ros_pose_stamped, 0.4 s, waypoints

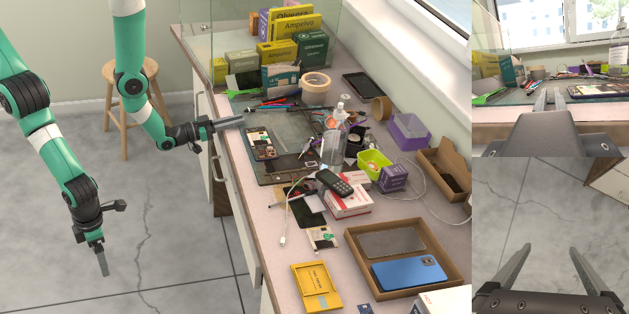R 336 -4 653, 1 2 -100, 98 21 1, 80. L 3 474 778, 2 99 12, 100 -2 1, 14. Base. Camera 1143 98 1616, -73 24 -64, 29 96 2
right_pose: {position: {x: 0.3358, y: -0.0042, z: 0.6534}, orientation: {x: -0.630, y: -0.777, z: -0.009, w: 0.002}}
right_gripper: {position: 0.0800}
left_pose: {position: {x: 0.0027, y: 0.4736, z: 0.7781}, orientation: {x: -0.472, y: -0.465, z: -0.536, w: 0.523}}
left_gripper: {position: 0.0140}
base: {forward: 0.0000, left: 0.0000, turn_left: 0.000}

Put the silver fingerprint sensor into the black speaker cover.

right_pose: {position: {x: 0.3358, y: -0.0042, z: 0.6574}, orientation: {x: -0.630, y: -0.777, z: -0.009, w: 0.002}}
left_pose: {position: {x: 0.0027, y: 0.4735, z: 0.7830}, orientation: {x: -0.472, y: -0.465, z: -0.536, w: 0.523}}
base: {forward: -0.0001, left: -0.0001, turn_left: 0.000}
